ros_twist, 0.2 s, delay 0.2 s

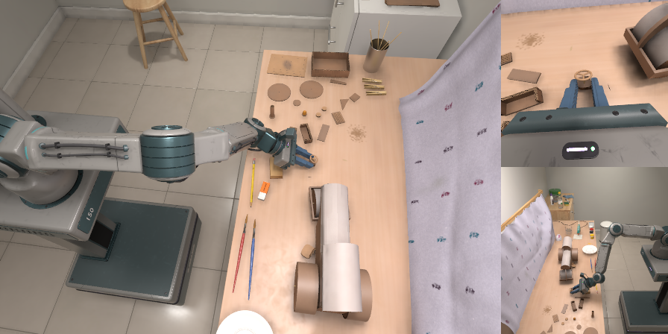R 738 228 27, 81 0 -58, 0 -100 0, 23. Camera 660 -276 889, -11 47 -88, 99 14 -5

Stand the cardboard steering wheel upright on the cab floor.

twist: {linear: {x: -0.051, y: -0.123, z: 0.128}, angular: {x: 0.01, y: -0.38, z: 0.12}}
gripper: {position: 0.019}
